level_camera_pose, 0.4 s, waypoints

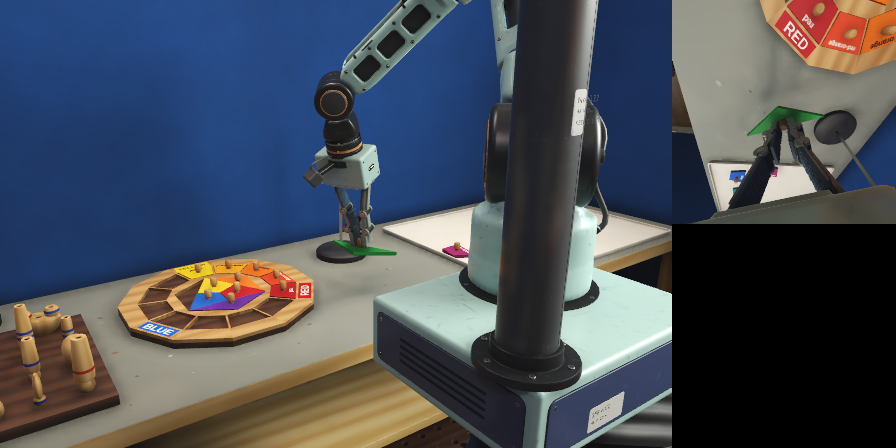R 41 347 1032, 15 96 25, -85 0 53, 12. Base. Camera 448, 0 30 95, 100 2 0
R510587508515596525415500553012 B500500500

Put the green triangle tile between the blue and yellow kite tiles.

R510587508515596525415500553000 B500526500
